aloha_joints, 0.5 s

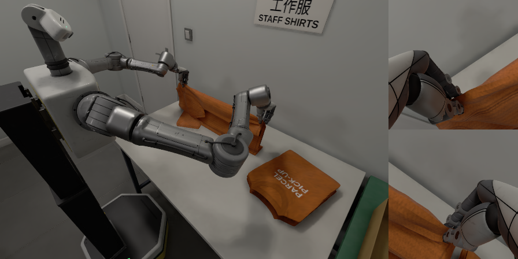R joints 43 67 -39 96 54 -59 37, 734 -447 216, 6 0 -100, 100 1 6, 0, tips 17 40 135, 24 54 135, 7 55 137, -11 51 132. L joints 65 48 -66 104 39 -75 74, 735 146 216, 6 0 -100, -100 -1 -6, 0, tips 16 -38 135, 25 -54 136, 4 -55 136, -11 -51 132. Torso joints 765. Base. Camera -52 -774 792, 53 57 -63, 72 -70 -2
[1.135, 0.837, -1.157, 1.823, 0.682, -1.302, 1.291, 0.00, 0.016, -0.038, 0.135, 0.025, -0.054, 0.136, 0.004, -0.055, 0.136, -0.011, -0.051, 0.132, 0.752, 1.177, -0.688, 1.670, 0.947, -1.036, 0.646, 0.00, 0.017, 0.040, 0.135, 0.024, 0.054, 0.135, 0.007, 0.055, 0.137, -0.011, 0.051, 0.132, 0.765, 0.000, 0.000, 0.000]

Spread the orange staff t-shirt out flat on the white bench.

[1.051, 0.857, -1.200, 1.930, 0.538, -1.312, 1.387, 0.00, 0.022, -0.080, 0.113, 0.019, -0.030, 0.124, 0.006, -0.041, 0.128, -0.011, -0.051, 0.132, 0.598, 1.220, -0.666, 1.790, 0.825, -0.944, 0.752, 0.00, 0.023, 0.082, 0.113, 0.019, 0.032, 0.124, 0.005, 0.040, 0.129, -0.011, 0.052, 0.131, 0.765, 0.000, 0.000, 0.000]
